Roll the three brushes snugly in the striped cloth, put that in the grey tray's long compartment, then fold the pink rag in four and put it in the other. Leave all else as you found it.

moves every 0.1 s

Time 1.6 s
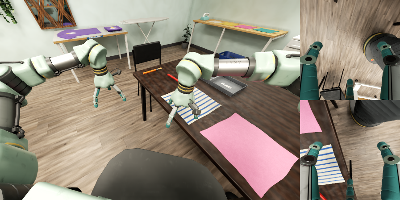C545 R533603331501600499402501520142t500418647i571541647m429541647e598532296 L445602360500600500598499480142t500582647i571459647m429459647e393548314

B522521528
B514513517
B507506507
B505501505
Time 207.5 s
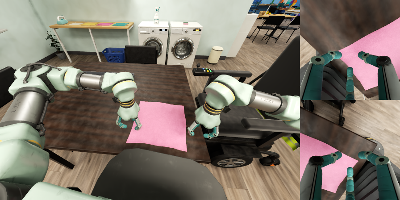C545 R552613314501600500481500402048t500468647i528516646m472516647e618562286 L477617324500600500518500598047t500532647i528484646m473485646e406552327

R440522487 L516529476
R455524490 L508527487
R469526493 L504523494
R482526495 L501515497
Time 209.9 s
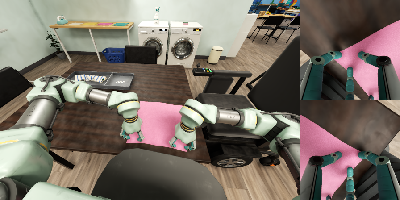C545 R536632309500600500483500402048t500468647i528516646m472516646e604577295 L479632320500600500518500598047t500532647i528484646m473485646e410564328

hold
Rt500505500 Lt500495500i497502501
Rt500505500i496498500m505498500 L500501499t500495500i497502500m504502500
R501501500500500500500t500505500i496498500m505498500 Lt500495500i496502500
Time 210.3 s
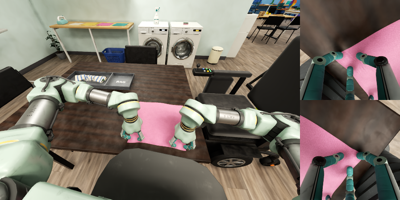C545 R536632310500600500483500402039t500474647i523513646m475514647e604578295 L479632320500600500517500599039t500526647i525486646m475486646e410564328

Rt500505500i496498500m505498500 L500502499t500495500i496502500m504502500
R501501499t500505500i496498500m501500500 Lt500495500i496502500m504502500
Rt500505500i496498500 Lt500495500i496502500m504502500
Rt500505500i496498500 L499501499t500495500i496502500m500499500
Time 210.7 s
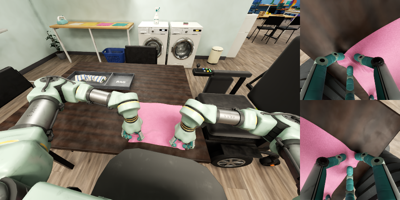C545 R536632310499600500483500402030t500481647i519511646m475514647e604578295 L479632320501600500517500599030t500519647i520488646m477487647e410564328

R501502499t500505500i496498500 Lt500495500i496502500
Rt500505500i496498500 Lt500495500i496502500
Rt500505500i496498500 Lt500495500i496502500
R501501499t500505500i496497500 Lt500495500i496502500
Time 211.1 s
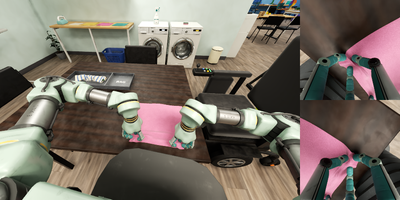C545 R536632310500600500483500402023t500487647i514509646m475514647e605578295 L479632320501600500517500599024t500513647i516491646m476486647e410564328

Rt500505500i496497500 L500502499t500495500i496502500
Rt500505500i496497500 Lt500495500i496502500
Rt500505500i496498500 Lt500495500i496503500
R500502499t500505500i495498500 L499501499t500495500i496503500
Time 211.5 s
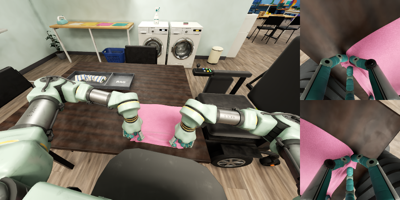C545 R536632310500600500483500402016t500493647i510506647m475514647e605578295 L479632320500600500517500599016t500507647i512493646m476486646e410564328

Rt500506500i495497500 Lt500495500i496503500
Rt500502499i498498499m502499499 L499502498t500499500i499501500
R500502498t500508496i491494495m509495497 Lt500494497i493505496m507505498
Rt500513492i485490490m515491494 L499502498t500489493i486509491m514509494
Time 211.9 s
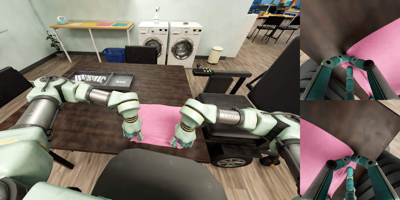C545 R536632310500600500483500402012t500495648i509506647m478513646e604577295 L479632320500600500517500599014t500505647i511493647m477486646e410564328

R500501498t500516491i481488488m517490493 Lt500485491i482511488m517510492
Lt500486492i483512489m512507494
Rm508496496 Lm507504497
hold
hold
